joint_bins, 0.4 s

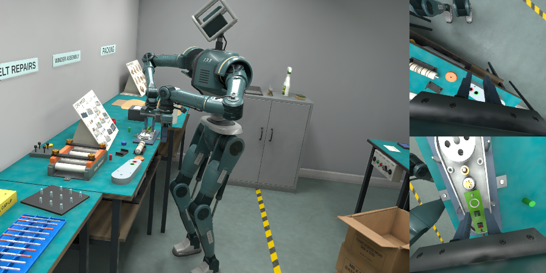R joints 82 59 -124 128 -122 62 19, 289 -234 39, 0 0 -100, 86 -50 0, 30. L joints 59 56 -69 116 -107 93 -138, 398 239 144, 0 0 -100, 23 97 0, 27. Torso joints 459. Base. Camera 991 1621 644, -48 -82 -30, -88 47 12

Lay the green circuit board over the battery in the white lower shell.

128 128 128 128 128 128 128 103 128 128 128 128 128 128 128 62 128 128 128 128
